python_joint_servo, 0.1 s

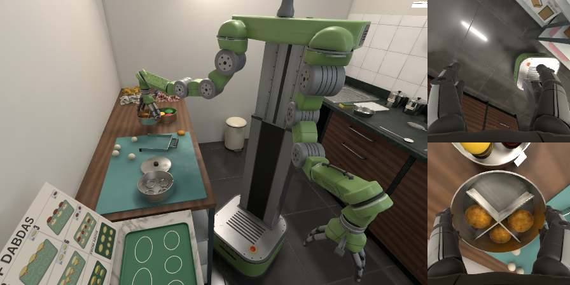R joints 77 35 32 32 139 121 -38, 212 -757 102, 0 0 -100, -17 99 0, 126, tips 19 -83 142, 18 82 142, -18 82 142, -18 -83 142. L joints 44 -20 58 75 61 -149 106, 344 453 84, 0 0 -100, 0 -100 0, 126, tips 18 74 147, 18 -74 147, -18 -74 147, -18 74 147. Torso joints 712. Base. Camera 859 406 708, -63 -56 -54, -68 73 3
right.servo_j([1.342, 0.606, 0.554, 0.556, 2.419, 2.116, -0.668])
right.gripper.move(0.126)
right.move_thumb(0.019, -0.083, 0.142)
right.move_index(0.018, 0.082, 0.142)
right.move_middle(-0.018, 0.082, 0.142)
right.move_ring(-0.018, -0.083, 0.142)
left.servo_j([0.774, -0.357, 1.011, 1.316, 1.058, -2.593, 1.855])
left.gripper.move(0.126)
left.move_thumb(0.018, 0.074, 0.147)
left.move_index(0.018, -0.074, 0.147)
left.move_middle(-0.018, -0.074, 0.147)
left.move_ring(-0.018, 0.074, 0.147)
torso.move(0.712)
base.move(0.000, 0.000, 0.000)

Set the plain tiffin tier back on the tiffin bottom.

right.servo_j([1.432, 0.619, 0.606, 0.521, 2.384, 2.173, -0.791])
right.move_thumb(0.019, -0.076, 0.145)
right.move_index(0.018, 0.069, 0.147)
right.move_middle(-0.018, 0.071, 0.147)
right.move_ring(-0.018, -0.071, 0.147)
left.servo_j([0.773, -0.351, 0.986, 1.327, 1.042, -2.573, 1.839])
torso.move(0.718)
